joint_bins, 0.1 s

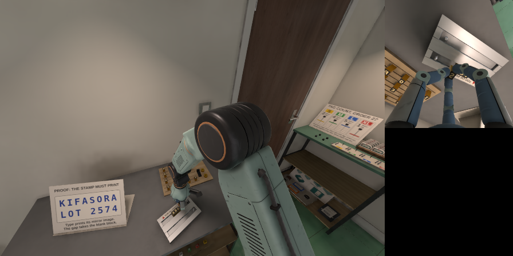R joints -13 26 118 -2 30 -96, 408 101 65, 0 1 -100, -35 94 1, 11, tips 0 -6 145, 15 8 146, -16 8 146. Torso joints 301. Base. Camera 54 178 726, 80 -31 -52, -36 -93 0

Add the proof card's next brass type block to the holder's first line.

128 128 128 128 128 127 0 128 128 128 128 128 128 128 128 128 128 128 128 128
